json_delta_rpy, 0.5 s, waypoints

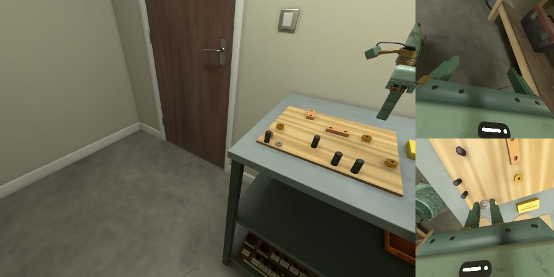R 542 -577 1012, 0 0 -100, 51 -86 0, 22. L -113 357 383, -86 -8 -51, -27 91 31, 110. Base. Head -14 34. Camera 224 -22 1234, 80 -20 -56, -25 -97 0

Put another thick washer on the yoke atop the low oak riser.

{"right": {"position": {"x": 0.4, "y": -0.3, "z": 0.2}, "rotation": {"roll": -0.4, "pitch": 0.1, "yaw": -0.4}, "grip": 0.00}, "left": {"position": {"x": -0.1, "y": -0.8, "z": 0.0}, "rotation": {"roll": 0.1, "pitch": -0.2, "yaw": 0.0}}, "base": {"forward": -7.5, "left": -30.6, "turn_left": -2.6}}
